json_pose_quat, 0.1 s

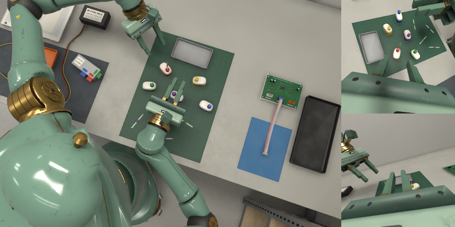R 451 169 152, 78 62 -7, 63 -78 0, 17. L 444 324 126, 12 -59 -80, -98 -20 0, 49. Camera 323 -50 985, 8 17 -98, 89 -45 -1
{"right": {"position": [0.451, 0.169, 0.152], "rotation": [0.228, -0.690, -0.241, -0.644], "gripper": 0.017}, "left": {"position": [0.444, 0.324, 0.126], "rotation": [0.201, 0.736, -0.598, 0.246], "gripper": 0.049}}

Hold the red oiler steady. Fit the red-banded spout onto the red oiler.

{"done": true}
